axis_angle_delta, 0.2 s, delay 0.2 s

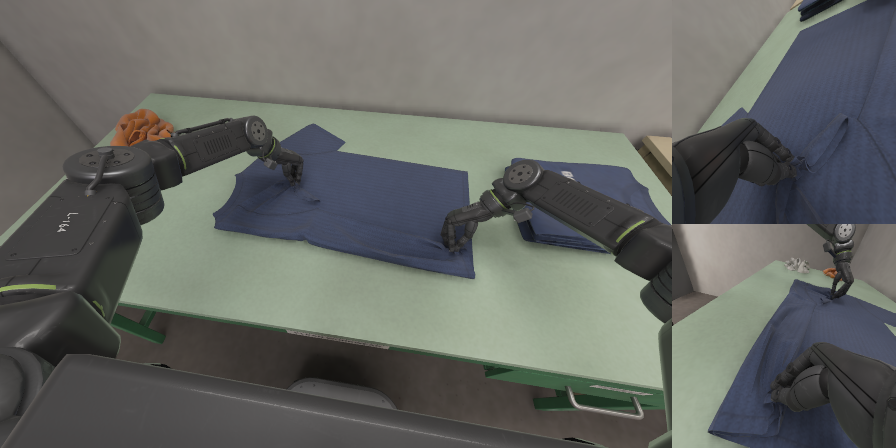R 490 -219 830, -46 -1 -89, 21 97 -12, 0, tips 13 34 105, 20 42 106, 3 43 105, -11 40 102, -24 41 92. L 646 211 827, -14 0 -99, -73 67 10, 0, tips 13 -34 105, 19 -46 107, 1 -44 105, -11 -40 103, -24 -41 92. Base. Head 9 54. Camera 127 11 1380, 57 9 -81, 15 -99 0

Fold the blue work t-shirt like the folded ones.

right position: 0.0 0.0 0.0; gripper: 5.2; thumb: 0.0 -2.8 -0.1; index: -0.2 2.8 -0.1; middle: 0.0 2.8 0.0; ring: 0.0 2.7 0.0; little: 0.0 3.1 0.0
left position: 0.0 0.0 0.0; gripper: 5.3; thumb: 0.0 2.9 -0.1; index: -0.2 -2.7 -0.2; middle: 0.3 -2.7 0.0; ring: 0.1 -2.9 0.0; little: 0.0 -3.1 0.0
base: 0.0 0.0 0.0
